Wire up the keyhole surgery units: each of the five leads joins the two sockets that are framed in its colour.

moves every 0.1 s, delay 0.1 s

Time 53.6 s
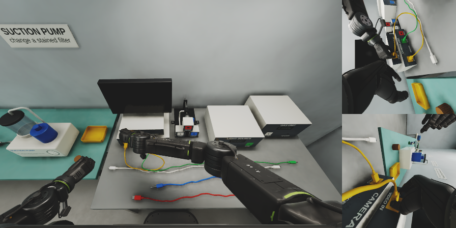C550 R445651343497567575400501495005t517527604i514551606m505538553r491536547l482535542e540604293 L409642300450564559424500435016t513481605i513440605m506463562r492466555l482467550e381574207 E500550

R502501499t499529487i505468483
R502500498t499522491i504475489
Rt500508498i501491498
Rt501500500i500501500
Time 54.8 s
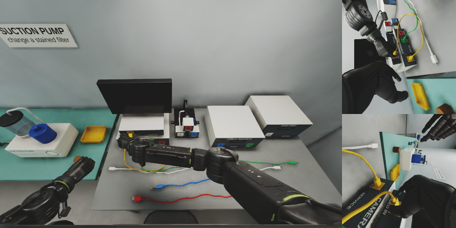C550 R446652334498565576400500497018t515517604i513560606m505536558r492535550l481534545e542609288 L409642299450564558424500435016t513481605i513440605m506463562r492466555l482467550e381574205 E500550

hold
Ri499499499r500499503
Rl500500502
Rt499500500
Rr500500501
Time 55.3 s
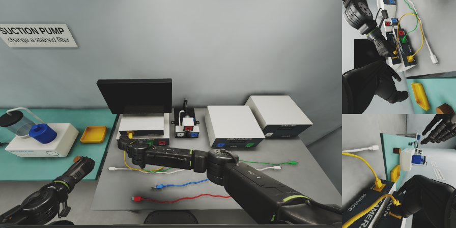C550 R446652333498565576400500497016t513519604i513559605m505536562r492534555l482533550e542609287 L409642299450564558424500435016t513481605i513440605m506463562r492466555l482467550e381574205 E500550

hold
R502499499
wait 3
R502500499
R502501498t500502500i500499500
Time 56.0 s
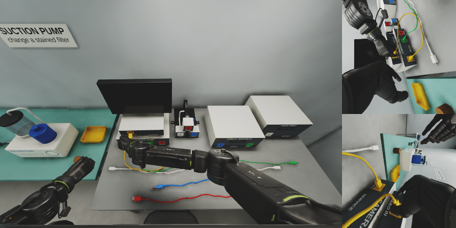C550 R446652333498565576400500497016t512519604i512559605m505536562r492534555l482533550e542609287 L409642299450564558424500435016t513481605i513440605m506463562r492466555l482467550e381574205 E500550

Rt500504500i500496500
Rt500504500
R501500499t500504500i500496500
Rt500504500i500496500
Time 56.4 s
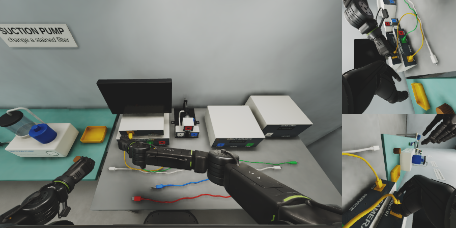C550 R446653333498565576400500497010t513523604i513556605m505536562r492534555l482533550e542610287 L409642299450564558424500435016t513481605i513440605m506463562r492466555l482467550e381574205 E500550

Ri500496500
Rt500503500i500496500
Rt500504500i501496500
Ri501496500
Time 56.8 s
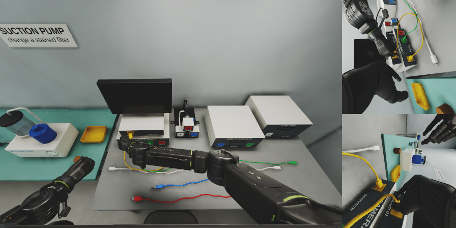C550 R446653333498565576400500497004t513527604i513551605m505536562r492534555l482533550e542610287 L409642299450564558424500435016t513481605i513440605m506463562r492466555l482467550e381574205 E500550

Rt500504500i501496500
Rt500499500i500496500
Ri500496500
Rt500505499i500497499
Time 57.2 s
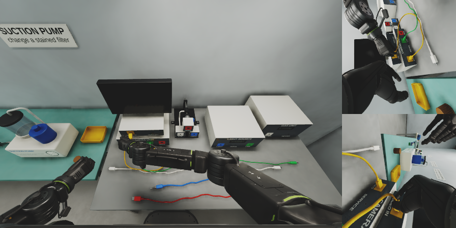C550 R446653333498565576400500497001t513528605i514547606m505536562r492534555l482533550e542610287 L409642299450564558424500435016t513481605i513440605m506463562r492466555l482467550e381574205 E500550

Rt501516495i502489495m500500498r500501498l500500498
Rt502522492i503484492m500500497r500500497l501500498
Rt501516494i502486494l501500498
Rt501512496i502489496m500500497r500500498l501500498
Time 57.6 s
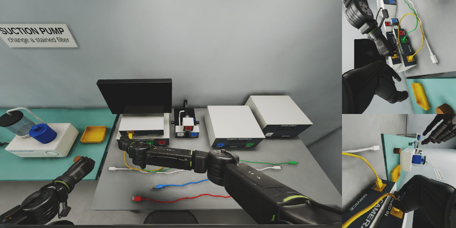C550 R446653333498565576400500497000t513531604i514546605m505536560r492534553l482533549e542610287 L409642299450564558424500435016t513481605i513440605m506463562r492466555l482467550e381574205 E500550

Rr500500498
Ri502489496m500500497r500500498l500500498
Rr500500498l500500498
hold
Rm500500498r500500498l500501498
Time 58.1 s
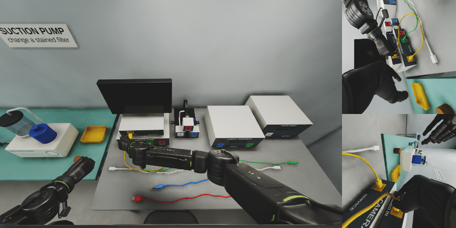C550 R446653333498565576400500497000t513531604i514546605m506537556r492534550l482533546e542610287 L409642299450564558424500435016t513481605i513440605m506463562r492466555l482467550e381574205 E500550

R501499500
R501498501
R501497502m500501498r500501499l500501499
R501497504t501514495i502487495
R501497505t501517494i502485493l500501499
R501498507t501519493i503483492r500501499
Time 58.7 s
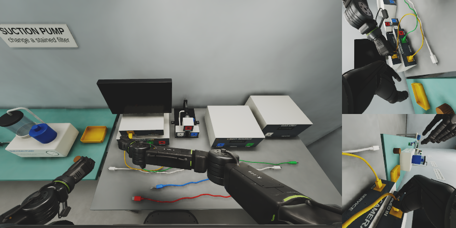C550 R446652334498565576400500497000t513530604i514546605m506537553r492534548l482535544e542609287 L409642300450564558424500435016t513481605i513440605m506463562r492466555l482467550e381574205 E500550

R501499507t502522491i503480490
Rt502524489i503478488
Rt502526488i503476487r499501499
R502500507
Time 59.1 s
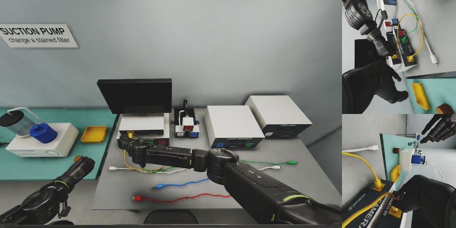C550 R446652335497565576400500496000t514531604i515545605m506538553r492535547l482535543e542609288 L409642300450564558424500435016t513481605i513440605m506463562r492466555l482467550e381574206 E500550

hold
Rt502526487
hold
Rt502528487i504475486
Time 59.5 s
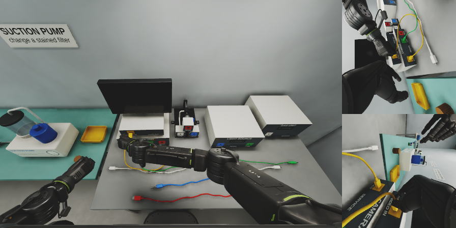C550 R446652335497565576400500496000t514531604i515545605m506538553r491536547l482535543e542609289 L409642300450564558424500435016t513481605i513440605m506463562r492466555l482467550e381574206 E500550

R502500505t503529486i505474485
R501500503
R501500503
R501500504t502525488i504477487
R501499507t501520492i503482492m500500501r500500501
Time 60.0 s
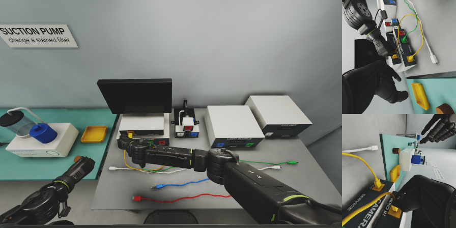C550 R446652334497565576400500496000t514531604i514544605m506538553r491536547l482535543e542609288 L409642300450564558424500435016t513481605i513440605m506463562r492466555l482467550e381574205 E500550

R501499511t500514495i502488495m500500502l500499501
R501499513t499508498i500493498m500500503r500499502l501499502
R501500514m500499503r500499503l501499503
R502501514501501500500
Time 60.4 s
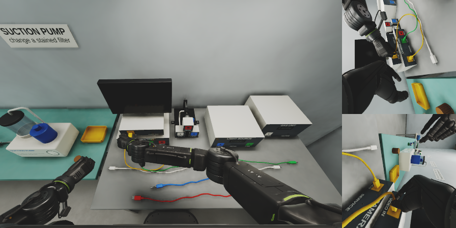C550 R445651335497565576400500496000t514529605i514544605m506537555r491535549l482534544e541609289 L409642300450564559424500435016t513481605i513440605m506463562r492466555l482467550e381574206 E500550

R503502514t499513496i501493497m500500502r500500502
Rt500514496i502492497
Rt500516495i502491496
Rt500516494i501489495
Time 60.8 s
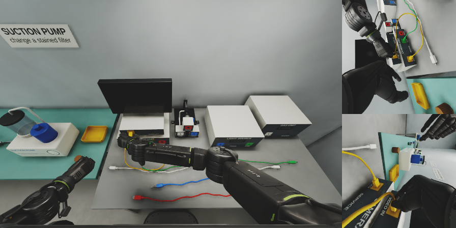C550 R445651337497565576400500496000t514530605i515544605m506537557r491535551l482534546e541608290 L409642300450564559424500435016t513481605i513440605m506463562r492466555l482467550e381574207 E500550

hold
Rt500517494i501487495m500500499
Rt501519493i502486494r500500499
Ri503485493l500500499
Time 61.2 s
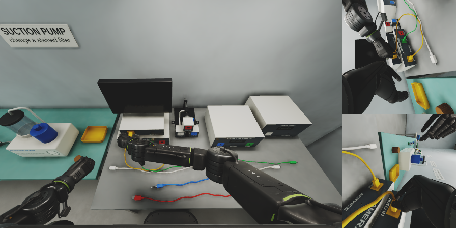C550 R445651336497565576400500496000t513530605i514544605m506537557r491535551l482534546e541608290 L409642300450564559424500435016t513481605i513440605m506463562r492466555l482467550e381574206 E500550

Rt500520492i500483492m500500499
Rt499521491i498482491r500500499
Rt501522491i501480490m500500499
Rt502523490
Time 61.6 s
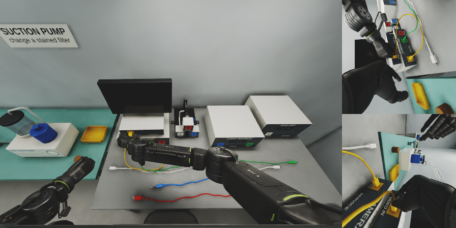C550 R445651336497565576400500496000t513530605i515544605m506537556r491535550l482534545e541608290 L409642300450564559424500435016t513481605i513440605m506463562r492466555l482467550e381574206 E500550

Rt502525489i503479489m500500499r500501499l500501499
R503501507t502526488i503478488
R503500503
R502500501t503528487i504476487m500500499r500500499
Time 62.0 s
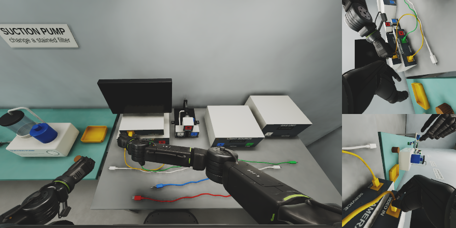C550 R445651336497565576400500497000t513530605i515544605m506537555r492536549l482535544e541608289 L409642300450564559424500435016t513481605i513440605m506463562r492466555l482467550e381574206 E500550

R502499499t503529486i504475486l500500499
R502499498t503530485i504474485m500500499r500500499
R502499498t504531484i506473484 Lt500499500i500501500
Rt503526488i504478488 L504503500500498500500t500496499i500504499
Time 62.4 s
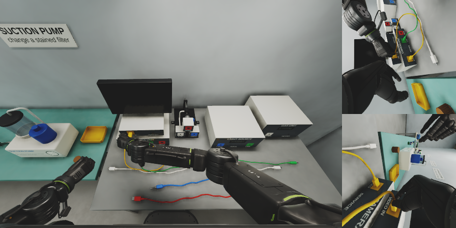C550 R445651335498565576400500497000t513531605i514543605m506537554r492536548l481535544e541609287 L409642299450564558424500435016t513481605i513440605m506463562r492466555l482467550e381574205 E500550

R502500500t500509495i501495496m500500504r500500502l500500502 L509509503500494500500t500490498i501510498m500500499r500500498l500500499
Rt499491500i499514501m500499506r500499503l500499503 L513515505500488500500t499500500i500501500m500500501r499500500l501500500
R501499498t499485500i499520501r500498506l501498505 L517519507500484500500t500503501i500497501
R501498497t499483500i499521501m500500502 L516517507500485500500r500500501l500500501
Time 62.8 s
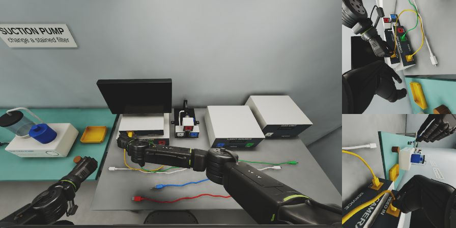C550 R445651335498565576400500497001t513529604i514548604m506536559r492535550l481534546e541609288 L411646301446564554429500429009t512476604i513445605m506463562r492466555l482467550e382578206 E500550

Rt500491500i499513500m500500502r500499504l501499503 L512511504
Rt500497500i499503500m500500503
Ri500499500r500500501l500500501
Ri500498500
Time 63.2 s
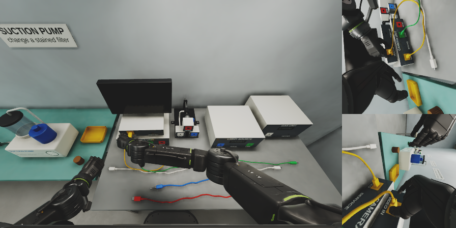C550 R445650334498565576400500497021t513516604i513564605m506536562r492533555l482532550e541609287 L414649302440564548437500422014t513479605i513442605m506463563r492466555l482467550e386589208 E500550

L501499499
R501498497 L502500500500498500500
R501493491 L507507503500491500500
R502485483 L512514505500484500500
R502475473e507500501 L516519507500479500500e540552504
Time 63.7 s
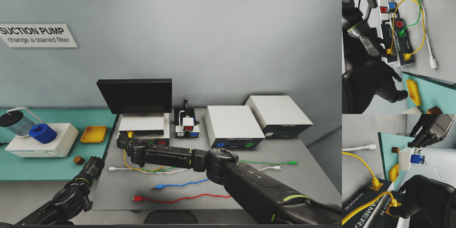C550 R445650334498565576400500497021t513516604i513563605m506536563r492533555l482533550e542609287 L414650302439564546440500420014t513479605i513442605m506463563r492466555l482467550e387591208 E500550

R504466464e509500502 L518521508500477500500e547554506
R510460459 L517522508500476500500e551551509
R520460458 L516523508500476500500
R537471463 L515523507500477500500
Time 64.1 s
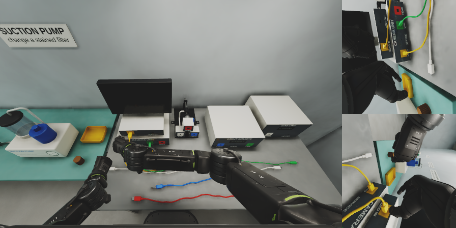C550 R446641324498565576400500497021t513516604i513563605m506536563r492533555l482533550e545609288 L418657304429564530461500408014t513479605i513442605m506463563r492466555l482467550e401608209 E500550

R553484470t500503500i500498500 L514523506500478500500
R565496477500502500500t500504500i500497500 L513522506500481500500
R570503481500504500500t501513497i502488498m500500498r500501499l500500499 L512522505500483500500
R570507483500507500500t500502500i500498500m499500500r500501500l501500500e562503479 L511521504500487500500
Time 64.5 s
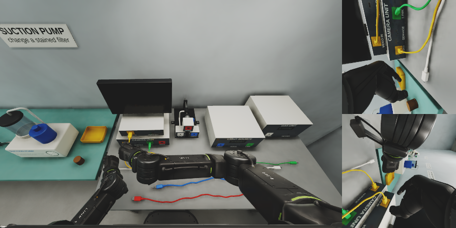C550 R460634313498565576400500497018t513518604i513561605m506536563r492533555l482533550e558611286 L422665306424564511485500401014t513479605i513442605m506463563r492466555l482467550e418620213 E500550

R570509483500510499500t500509498i500492498m500500499r500500499l500500499e559501475 L509519503500491500500e528512510
R569509484500512499500t499495501i499504501m500500501r500500501l500500501e557499471 L506513502500495500500e520507505
R570509484500514499500e555498467
R570509484500516500500r500500501e552495464
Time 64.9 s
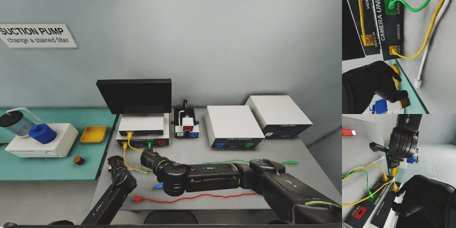C550 R482636308504565576400500506007t513526603i513554604m505536562r492534555l482533549e578612278 L424671307423564501498500400014t513479605i513442605m506463563r492466555l482467550e427624217 E500550

R570509484500518500500e550492462
R569509484500519499500e547488461
R569509484501520499500e544485461
R569509484501520499500e541485455 L500499499
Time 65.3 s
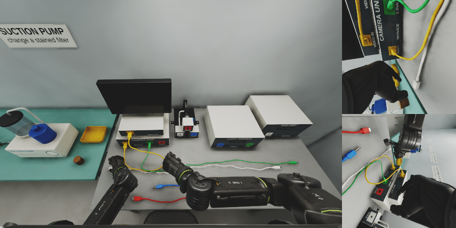C550 R505639304518565574403499524015t512520604i513559605m505536562r492534556l482533550e594610267 L425672308423564501498500400014t513479605i513442605m506463563r492466555l482467550e428625217 E500550

R569509485501521499500e539484451
R569509485500522499500e535482448
R569509485500523499500e531479449
R569509485500523499500e528476449
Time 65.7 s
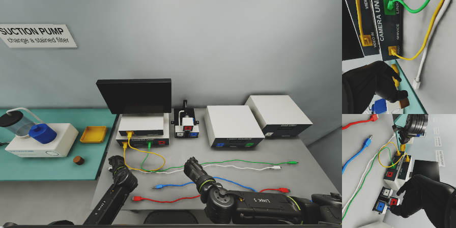C550 R528642299534565568411500545015t512520604i513559605m505536562r492534556l482533550e607604252 L425671308423564501498500400014t513479605i513442605m506463563r492466555l482467550e428625217 E500550

R569509485501523499500e525473455 L500500499
R569508485501524499500e522471459
R569508485501524499500e519470464
R569509485500524499500e516470467
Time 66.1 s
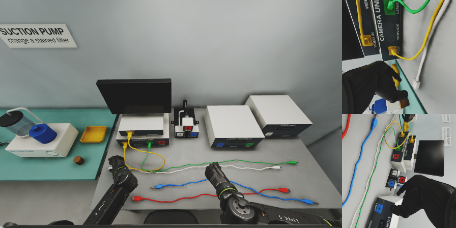C550 R550645295550565557425500566015t512520604i513559605m505536562r492534556l482533550e616596237 L425672308423564501498500400014t513479605i513442605m506463563r492466555l482467550e428625217 E500550

R569509486500524499500e514470471
R570509486500524499500e512470475
R570508486501524499500e511470479
R570508486501523498500e511469488
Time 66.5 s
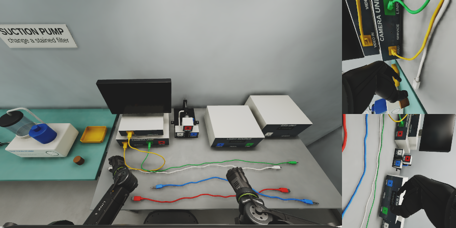C550 R573648290563565541445500584015t512520604i513559605m505536562r492534556l482533550e621586228 L425672308423564501498500400014t513479605i513442605m506463563r492466555l482467550e428625217 E500550

R570508486500523498500e512467500
R570509487500522499500
R570509487500522499500
R570508487500521499500
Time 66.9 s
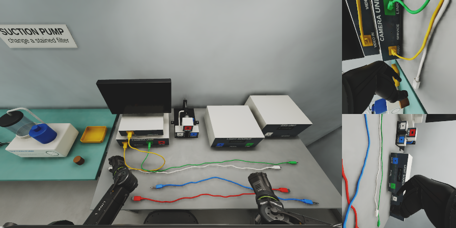C550 R596651285572565525467500595015t512520604i513559605m505536562r492534556l482533550e625575227 L425672308423564501498500400014t513479605i513442605m506463563r492466555l482467550e428625218 E500550

R570508487500521499500
R571507487500520499500
R571508487500519499500
R571508486500517499500
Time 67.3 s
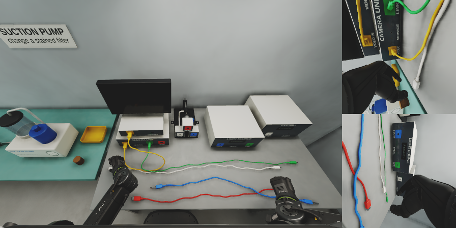C550 R618654281576565508489500599015t512520604i513559605m505536562r492534556l482533550e628564234 L425672308423564501498500400014t513479605i513442605m506463563r492466555l482467550e428625217 E500550

R569511486500516499500
R564516487500514499500
R557523488500512499500
R544530490500509499500
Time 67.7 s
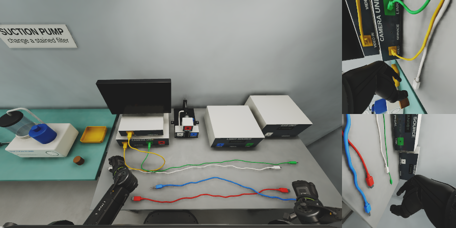C550 R640658276576565494507501600015t512520604i513559605m505536562r492534556l482533550e629558240 L425672308423564501498500400014t513479605i513442605m506463563r492466555l482467550e428625217 E500550

R532533491500507500500e494536470
R521532494e492537473
R513527496e492531481
R506518497
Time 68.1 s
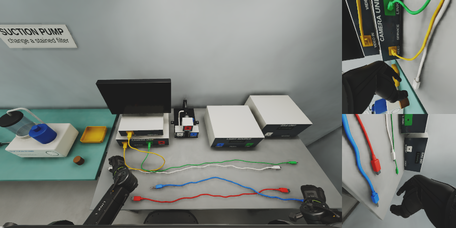C550 R653668274575564488516501599015t512520604i513559605m505536562r492534556l482533550e627568232 L424672308423564501498500400014t513479605i513442605m506463563r492466555l482467550e427625218 E500550

hold
hold
R500500499
hold
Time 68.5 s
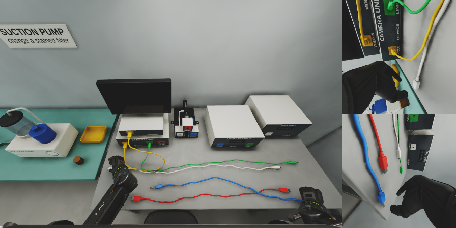C550 R654672273575565487516501599015t512520604i513559605m505536562r492534556l482533550e626573228 L424672308423564501498500400014t513479605i513442605m506463563r492466555l482467550e428625217 E500550

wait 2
R499499500
R498499500 L497501500
hold
R498499500
hold
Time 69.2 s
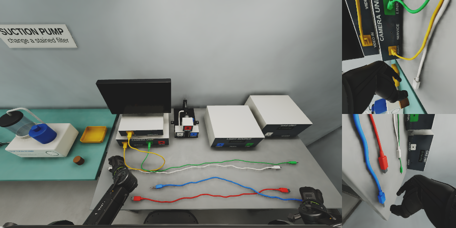C550 R655672273575565487516501599015t512520604i513559605m505536562r492534556l482533550e626573228 L424672308423564501498500400014t513479605i513442605m506463563r492466555l482467550e427625217 E500550

hold
L496508500
L494516500
L492523500500501499500
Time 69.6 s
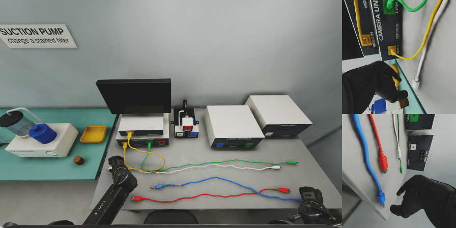C550 R654672273575565487516501599015t512520604i513559605m505536562r492534556l482533550e626573228 L424673308423564501498500400014t513479605i513442605m506463563r492466555l482467550e427625218 E500550

L494524500
L496522499
L498518499t500496500i500503500
L499513500t500493500i500505500
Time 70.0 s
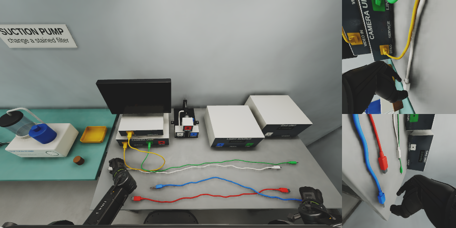C550 R654672273575565487516501599015t512520604i513559605m505536562r492534556l482533550e626573228 L422680308423564502498500400014t513479605i513442605m506463563r492466555l482467550e427625219 E500550

L499508500i500505500
Lt500494500i500506500
Lt500495500i500506500
Lt500498499i500502499
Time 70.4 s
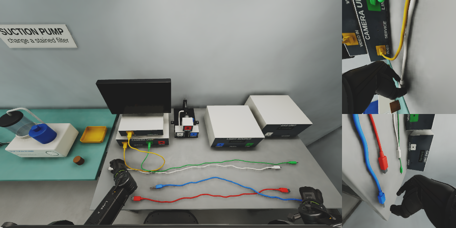C550 R654672273575565487516501599015t512520604i513559605m505536562r492534556l482533550e626573228 L422683308424564502497500400005t512473605i513448606m506463563r492466555l482467550e428625220 E500550

Lt501490496i502510496m500500498r500500499l500500499
Lt502482493i503517493m500500497r500500497l500500498
Lt503477491i504521491l501500498
Lt503478491m500500497l501500498
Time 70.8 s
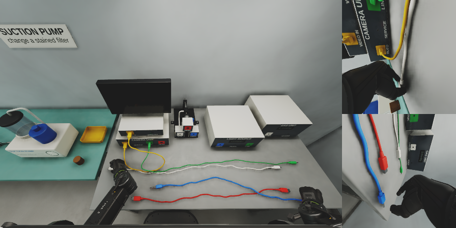C550 R654672273575565487516501599015t512520604i513559605m505536562r492534556l482533550e626573228 L422683308424565502497500400003t512471604i513449605m506463561r492466553l482467549e428625220 E500550

Li504521491r500500498l501500498
Lm500500497r500500498
Lr500500498l500500498
L500496500
L501488500m500500497r500500498l500500498
L504475501500501500500
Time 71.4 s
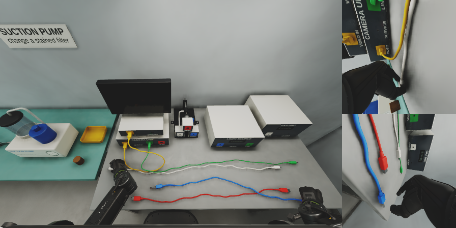C550 R654672273575565487516501599015t512520604i513559605m505536562r492534556l482533550e626573228 L422683308424564502497500400002t513471604i513449605m506463557r492466550l482467546e428625220 E500550

L507462501500502500500
L512450502500507500500m500499498r500499498l500499499e489495492
L517442503500512500500e483493493
L526443505499518501500
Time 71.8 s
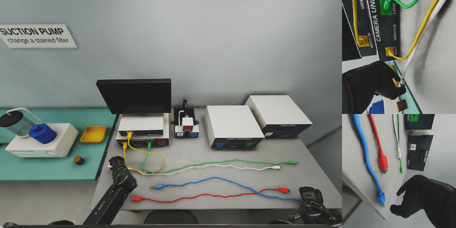C550 R654672273575565487516501599015t512520604i513559605m505536562r492534556l482533550e626573228 L424672309424565504495500400002t513471604i513449605m506463554r492466549l482467544e427625217 E500550

L536451508499521501500
L545465509499524501500r499499499l500499499
L550479511499525500500
L551490511499525500500
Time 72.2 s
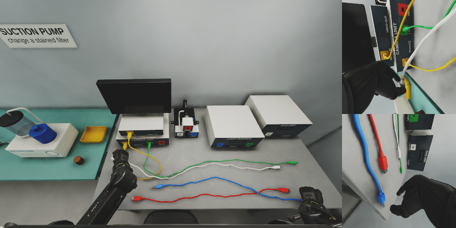C550 R655672273575565487516501599015t512520604i513559605m505536562r492534556l482533550e626573229 L435656311426564519474498404003t513471604i513449605m506462553r492465547l482466544e422623217 E500550

L551497511499525500500
L549499511499525500500
L548501511499525500500
L547501511499525500500
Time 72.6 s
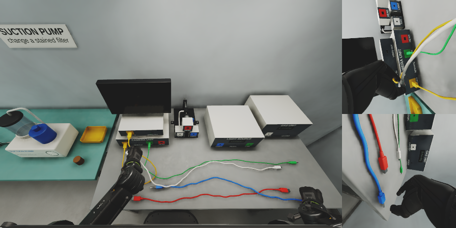C550 R654672273575565487516501599015t512520604i513559605m505536562r492534556l482533550e626573228 L452653316433564538448497414003t513471604i513449605m506462553r491465547l482465543e422624222 E500550

L546501511500525500500e495501526
L545501511499525500500
L545500510499525500500
L546501511499526500500
